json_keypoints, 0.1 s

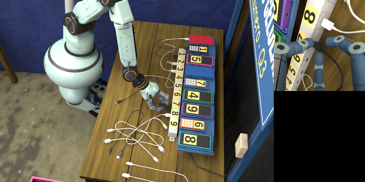R 322 -407 58, 60 -27 -75, -66 37 -66, 26, tips 0 -20 146, 19 10 146, -19 10 146. Base. Camera 81 -1226 1232, 8 61 -78, 99 -15 -1
{"arm": {"points": [250.1, -375.0, 148.0, 337.6, -415.8, 73.2, 307.2, -398.9, 42.7], "thumb": [0.0, -20.1, 145.8], "index": [19.5, 10.3, 146.4], "middle": [-19.0, 9.7, 145.9]}, "base": [0.0, 0.0, 0.000]}

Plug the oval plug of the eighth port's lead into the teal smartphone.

{"arm": {"points": [243.3, -389.7, 159.4, 321.9, -442.6, 81.8, 294.8, -416.1, 51.5], "thumb": [0.0, -22.1, 146.8], "index": [19.5, 11.3, 146.4], "middle": [-19.3, 10.3, 146.2]}}
